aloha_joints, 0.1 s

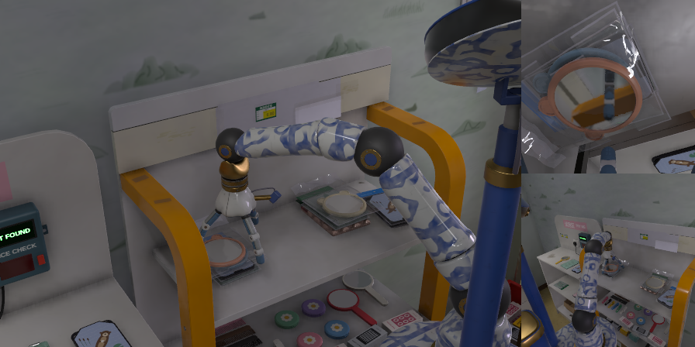R joints -24 36 8 69 -6 75 -91, 544 260 76, 1 -2 -100, -54 84 -2, 142, tips 0 -92 141, 80 46 141, -80 46 141. Torso joints 537. Base. Camera -607 900 950, 75 -46 -47, -53 -85 -2
[-0.422, 0.634, 0.134, 1.207, -0.101, 1.306, -1.584, 1.00, 0.000, -0.092, 0.141, 0.080, 0.046, 0.141, -0.080, 0.046, 0.141, 0.537, 0.000, 0.000, 0.000]

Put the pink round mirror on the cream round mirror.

[-0.456, 0.673, 0.142, 1.172, -0.106, 1.296, -1.553, 1.00, 0.000, -0.092, 0.140, 0.080, 0.046, 0.141, -0.079, 0.046, 0.141, 0.537, 0.000, 0.000, 0.000]
